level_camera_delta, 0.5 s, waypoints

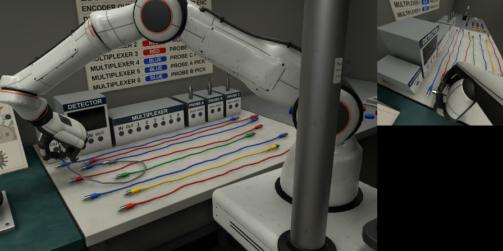R -408 437 959, -37 90 24, 82 19 55, 0, tips 24 51 155, 27 77 157, 9 64 89, -14 61 79, -31 60 72. Base. Camera 482, -2 34 94, 100 4 0

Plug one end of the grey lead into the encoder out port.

R491507509499498502501t500506497i500494496m500500500r500500499l501500500 B500500500
